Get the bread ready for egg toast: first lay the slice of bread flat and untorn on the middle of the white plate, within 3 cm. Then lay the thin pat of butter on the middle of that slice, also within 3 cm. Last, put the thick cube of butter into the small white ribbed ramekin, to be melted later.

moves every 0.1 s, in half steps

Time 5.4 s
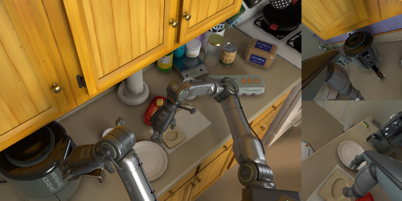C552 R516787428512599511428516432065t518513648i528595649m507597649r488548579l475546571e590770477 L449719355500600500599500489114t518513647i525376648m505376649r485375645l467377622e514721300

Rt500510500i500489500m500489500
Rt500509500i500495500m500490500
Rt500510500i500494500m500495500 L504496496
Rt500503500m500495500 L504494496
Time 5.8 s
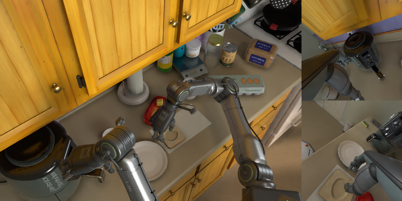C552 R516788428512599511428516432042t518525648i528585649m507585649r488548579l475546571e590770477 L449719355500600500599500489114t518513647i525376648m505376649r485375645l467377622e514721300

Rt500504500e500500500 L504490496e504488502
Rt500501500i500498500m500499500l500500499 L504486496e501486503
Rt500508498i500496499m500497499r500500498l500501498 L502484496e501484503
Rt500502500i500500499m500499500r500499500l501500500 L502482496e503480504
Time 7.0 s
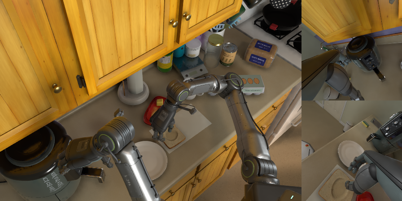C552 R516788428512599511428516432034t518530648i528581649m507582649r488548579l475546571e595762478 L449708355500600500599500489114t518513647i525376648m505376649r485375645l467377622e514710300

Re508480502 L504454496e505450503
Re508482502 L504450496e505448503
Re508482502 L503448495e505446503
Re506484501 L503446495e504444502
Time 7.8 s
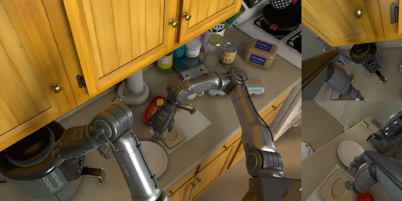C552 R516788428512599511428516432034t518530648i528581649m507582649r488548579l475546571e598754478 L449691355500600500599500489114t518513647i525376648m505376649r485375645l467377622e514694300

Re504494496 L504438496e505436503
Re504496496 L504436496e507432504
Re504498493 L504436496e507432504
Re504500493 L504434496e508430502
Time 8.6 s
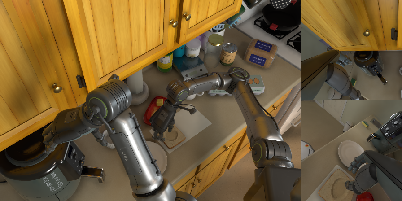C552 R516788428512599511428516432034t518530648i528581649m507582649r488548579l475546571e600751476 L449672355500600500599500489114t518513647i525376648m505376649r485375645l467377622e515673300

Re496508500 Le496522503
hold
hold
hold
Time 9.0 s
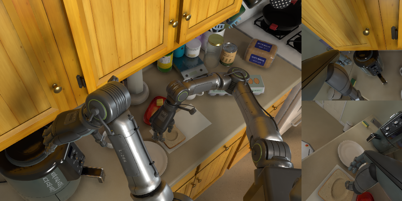C552 R516788428512599511428516432034t518530648i528581649m507582649r488548579l475546571e600752476 L448675355501600500599499489114t518513647i525376648m505375649r485375645l467377622e514676300

hold
L505496494
L503496495
R501500498 L503492495
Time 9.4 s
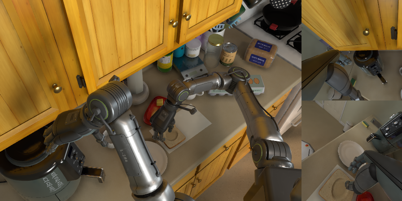C552 R516788428511599511428516432034t518530648i528581649m507582649r488548579l475546571e600751476 L449674355500600500599500489114t518513647i525376648m505375649r485375645l467377622e514676300

Re497510496 L504486496e510478503
Re498508495 L505480494e507474504
Re499508493 L504474496e505470503
Re500508491 L504468496e504466504
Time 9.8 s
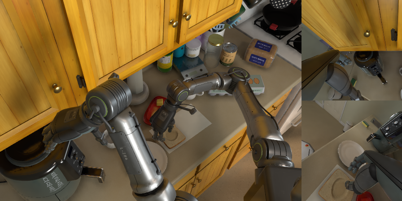C552 R516788428512599511428516432034t518530648i528581649m507582649r488548579l475546571e600751476 L449671355500600500599500489114t518513647i525376648m505375649r485375645l467377622e515673300

Re501508489 L504464496e504460504
Re502508487 L504460496e504456504
Re502508487 L504456496e505452503
Re504508484 L504452496e505448503
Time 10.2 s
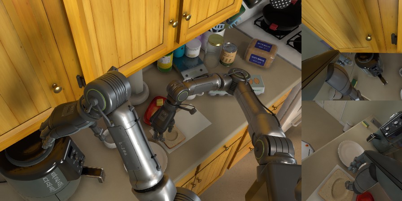C552 R516788428512599511428516432034t518530648i528581649m507582649r488548579l475546571e600752475 L449665355500600500599500489114t518513647i525376648m505375649r485375645l467377622e515667300

R503498499e505508482 L504448496e505444503
Re504508479 L505444494e505440503
Re505506478 L505442494e507436504
Re505506478 L504440496e510432503
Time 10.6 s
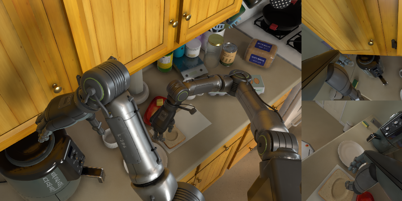C552 R516788428512599511428516432034t518530648i528581649m507582649r488548579l475546571e602752472 L449657355500600500599500489114t518513647i525376648m505375649r485375645l467377622e515659300

Re500506491 L504500496e483510503
Re495506502 Le501518503
hold
hold
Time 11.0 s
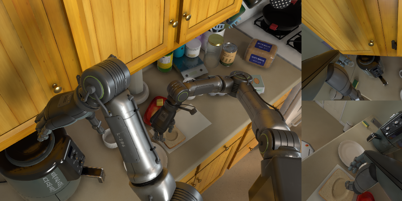C552 R516789428512599511428516432034t518530648i528581649m507582649r488548579l475546571e602752472 L449657355500600500599500489114t518513647i525376648m505375649r485375645l467377622e514660300

hold
L506500492
L492520489501500498500
L478538487502500496500
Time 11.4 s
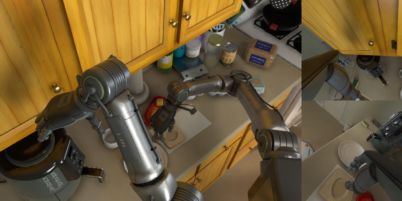C552 R517788428511599511428516432034t518530648i528581649m507582649r488548579l475546571e602751472 L449658355500600500599500489114t518513647i525376648m505375649r485375645l467377622e514660300

L477538488
L487524491502500496500
hold
hold
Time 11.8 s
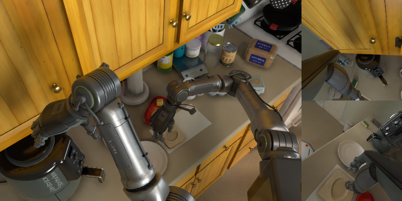C552 R516788428512599511428516432034t518530648i528581649m507582649r488548579l475546571e602751472 L445663354502600501599498489114t518513647i525376648m505375649r485375645l467377622e511664299

hold
hold
hold
hold
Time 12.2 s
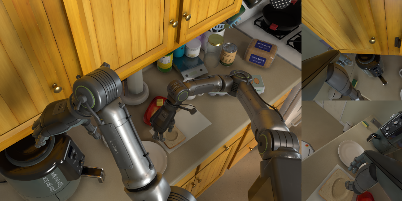C552 R516788428511599511428516432034t518530648i528581649m507582649r488548579l475546571e602751472 L446662354503600501599498489114t518513647i525376648m505375649r485375645l467377622e511663299

L504500493
L507500490
hold
hold
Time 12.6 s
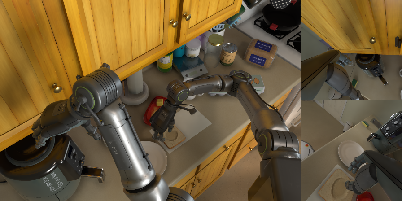C552 R516788428511599511428516432034t518530648i528581649m507582649r488548579l475546571e602751472 L446662354502600501599498489114t518513647i525376648m505375649r485375645l467377622e510664299

hold
hold
hold
L505496494
L505492494
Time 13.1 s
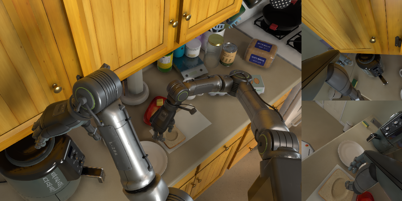C552 R516788428512599511428516432034t518530648i528581649m507582649r488548579l475546571e602751472 L446662353503600501599498489114t518513647i525376648m505375649r485375645l467377622e510665299

Re496508494 L504486496e509480504
Re498508490 L504480496e507474504
R501500498e500508487 L504474496e504470504
Re501508485 L504468496e504464504
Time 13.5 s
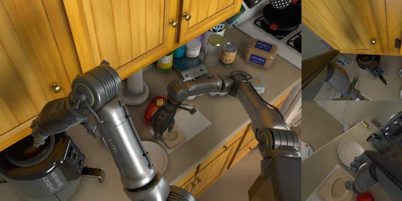C552 R516788428511599511428516432034t518530648i528581649m507582649r488548579l475546571e602751472 L446659353503600501599498489114t518513647i525376648m505375649r485375645l467377622e510662299

Re503508481 L504462496e504458504
Re504506479 L504456496e504452504
R504498497e505504478 L504450496e504446504
Re506502474 L504446496e504442504
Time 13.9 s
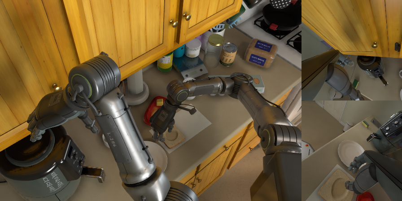C552 R516788428512599511428516432034t518530648i528581649m507582649r488548579l475546571e603752469 L446653353503600501599498489114t518513647i525376648m505375649r485375645l467377622e510655299

Re505500471 L504444496e504440504
Re506500470 L504442496e505436503
Re506498470 L504440496e507434504
Re506496470 L503438495e509432504
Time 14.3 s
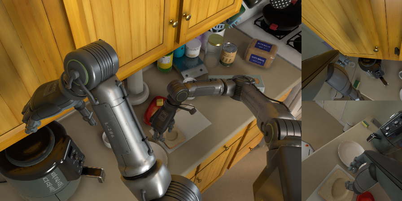C552 R516788428512599511428516432034t518530648i528581649m507582649r488548579l475546571e604751465 L446644354503600501599497489114t518513647i525376648m505375649r485375645l467377622e510646299

Re505496469 L505438494e507432504
Re505494469 L505438494e509434504
Re505492469 L505442494e507436504
Re505490469 L504444496e505440503
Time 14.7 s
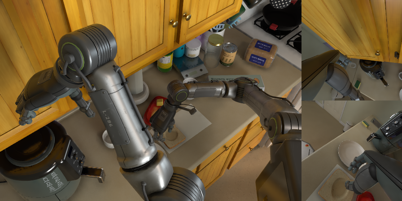C552 R516788428512599511428516432034t518530648i528581649m507582649r488548579l475546571e606750460 L446634353503600501599497489114t518513647i525376648m505375649r485375645l467377622e511637299

Re505488469 L504448496e500448504
Re504488470 L504454496e500452504
R502496496e502490474 L504460496e503458504
Re501490480 L504466496e504462504
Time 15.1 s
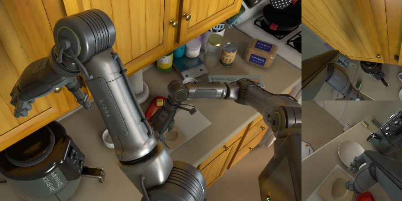C552 R516788428512599511428516432034t518530648i528581649m507582649r488548579l475546571e607748456 L446627353503600501599498489114t518513647i525376648m505375649r485375645l467377622e510630299

Re499492484 L504472496e505466503
L504478496e507472504
Le505480503
hold
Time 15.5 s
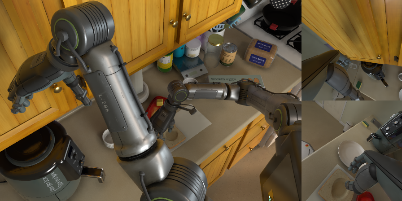C552 R516788428512599511428516432034t518530648i528581649m507582649r488548579l475546571e608746454 L446624353503600501599498489114t518513647i525376648m505375649r485375645l467377622e510626299

hold
hold
hold
R506510501495500506500
R507526504487500513500
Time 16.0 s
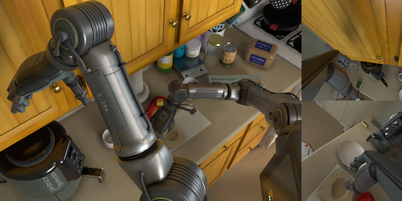C552 R516789428510599509428514432034t518530648i528581649m507582649r488548579l475546571e608746454 L446624353503600501599497489114t518513647i525376648m505375649r485375645l467377622e510626299

R511542505485500517500
R511548505485500517500
R507546504488500514500
R506540501
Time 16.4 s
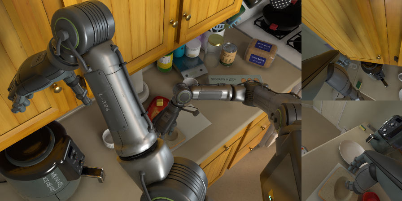C552 R517797429502600501428502431034t518530648i528581649m507582649r488548579l475546571e615747453 L446624354503600501599498489114t518513647i525376648m505375649r485375645l467377622e510626299

R503526499495500506500
hold
hold
hold
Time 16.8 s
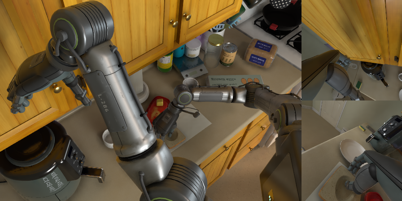C552 R517799429500600500428500431034t518530648i528581649m507582649r488548579l475546571e617748451 L446624353503600501599498489114t518513647i525376648m505375649r485375645l467377622e510626299

hold
hold
R504498497503500499500
R504500500504500497500
R506500501508500493500
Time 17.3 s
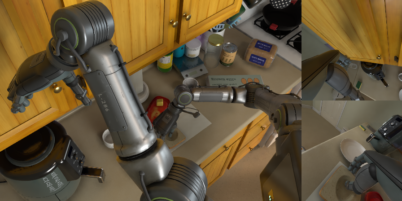C552 R517800429501600501428501431034t518530648i528581649m507582649r488548579l475546571e617749451 L446624353503600501599498489114t518513647i525376648m505375649r485375645l467377622e510626299

R505498503510500489500
R508496502511500487500
R507496504513500487500
R509498504513500488500
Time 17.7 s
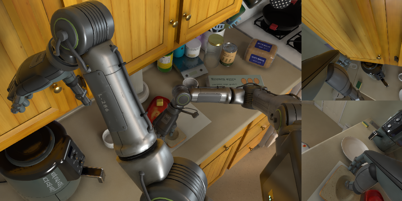C552 R518800430507600507428510431034t518530648i528581649m507582649r488548579l475546571e615749451 L446624353503600501599498489114t518513647i525376648m505375649r485375645l467377622e510626299

R507500504512500490500
R505504503508500493500
R503506499
R503508499
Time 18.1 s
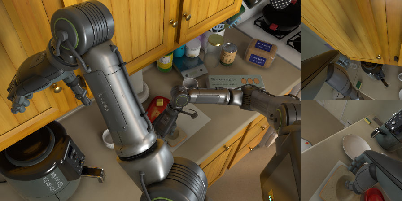C552 R519800430511599511428515432034t518530648i528581649m507582649r488548579l475546571e613751450 L446624353503600501599498489114t518513647i525376648m505375649r485375645l467377622e510626299

R503498499500500500500
Ri500501500
hold
hold
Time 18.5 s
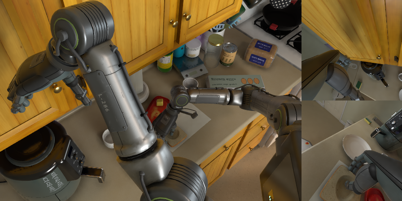C552 R519800431511599510428515432034t518530648i528581649m507581649r488548579l475546571e613751450 L446624354503600501599498489114t518513647i525376648m505375649r485375645l467377622e510626299

hold
hold
Rt500502500m500499500
R502498496499500502500t500506500i500496500m500495500
R502498496498500504500t500509500i500493500m500492500
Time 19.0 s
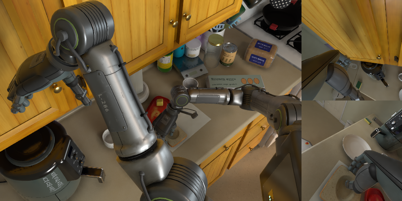C552 R519800430511599510428515432028t518533648i528580649m507578649r488548579l475546571e613751450 L446624353503600501599498489114t518513647i525376648m505375649r485375645l467377622e510626299

R501498498t500511500i500490500m500490500
R499498497496500503500t500505500i500489500m500495500
R499498497496500503500t500505500i500495500m500494500
Rt500502500m500499500
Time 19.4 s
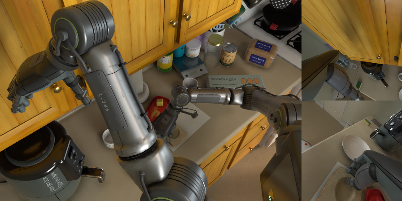C552 R519800430509599508428512431012t518540649i528570649m507570650r488548579l475546571e613750450 L446624353503600501599498489114t518513647i525376648m505375649r485375645l467377622e510626299

R498500495t500506498i500499499m500497499r500500499
Rt500509497i499496499m500496498r500500496l500500497
Rl501500497
R499498497r500500496l501500497
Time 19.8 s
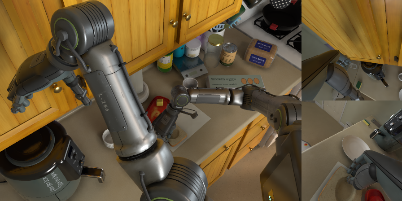C552 R518801430509599508428512431005t518545647i528568649m508568648r488548575l475546568e613751450 L446624353503600501599498489114t518513647i525376648m505375649r485375645l467377622e510626299

Rr500500497l501501497
Rr500500497
Rr500500497l500500497
Rr500501497l500500497
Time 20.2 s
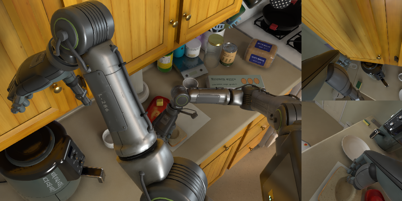C552 R518800430509599508428512431004t518546647i528568649m508567648r489548571l475547564e613751450 L446624353503600501599498489114t518513647i525376648m505375649r485375645l467377622e510626299

Rl500501498
Rr499501498
Rr499502498l500501499
R502496496499500502500l500501499
R504488497498500504500
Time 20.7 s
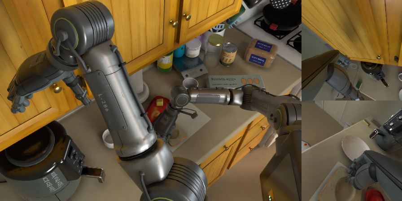C552 R518800430508599508428511431004t518546647i528568649m508567648r488550568l474549562e613751450 L446624353503600501599498489114t518513647i525376648m505375649r485375645l467377622e510626299

R504476497497500505500
R503464499493500510500
R501456498487500513500
R499450493481500520500
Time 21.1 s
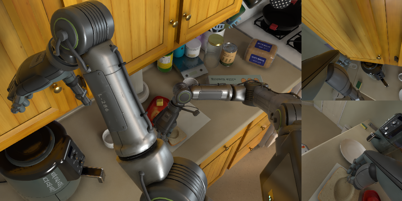C552 R518795430503600503428505431003t518547647i528568649m508567648r488550568l474549562e615747453 L446624353503600501599498489114t518513647i525376648m505375649r485375645l467377622e510626299

R495448488478502521500
R488450480480502521500
R479456471481500520500
R471462463485500517500
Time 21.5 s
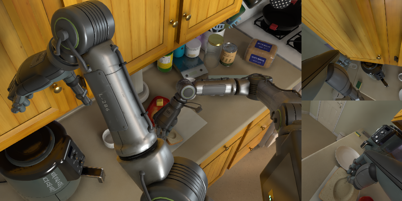C552 R515788426492599493428489432003t518547647i527567649m508567648r488550568l474549562e619741457 L446624354503600501599498489114t518513647i525376648m505375649r485375645l467377622e510626299

R466468456487500513500
R462474452490500511500
R461482449494500508500
R459486448495500506500
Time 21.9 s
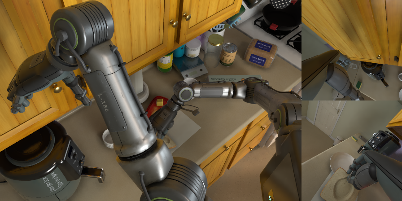C552 R509785419487598487429482432002t518547646i527567649m508567648r488550568l474549562e616744455 L446624353503600501599498489114t518513647i525376648m505375649r485375645l467377622e510626299

R456490444
R455496446
R454500444500500500500
R456504444504500497500
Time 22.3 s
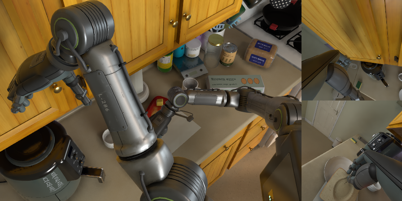C552 R501785411486598486429480433002t518547646i527567649m508567648r488550568l474549562e608752448 L446624353503600501599498489114t518513647i525376648m505375649r485375645l467377622e510626299

R457508447505500494500
R459512448508500493500
R460518451509500491500
R463522454512500490500
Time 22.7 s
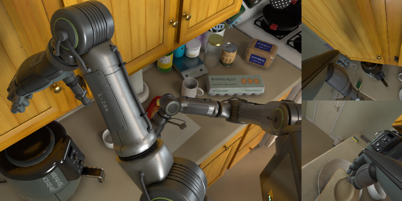C552 R495787404490599490428486432002t518547646i527567649m508567648r488550568l474549562e598761439 L446624353503600501599498489114t518513647i525376648m505375649r485375645l467377622e510626299

R466522456513500487500
R469522460513500487500
R470524462514500485500
R472524466516500486500
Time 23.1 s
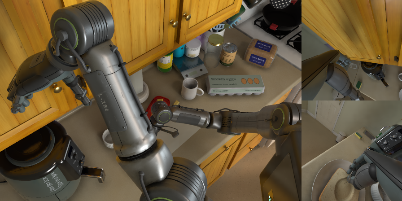C552 R490792398498600497427496431002t518547646i527567649m508567648r488550568l474549562e587767428 L446624353503600501599498489114t518513647i525376648m505375649r485375645l467377622e510626299

R476526468516500486500
R479526471516500486500
R480524472514500485500
R483522476514500485500
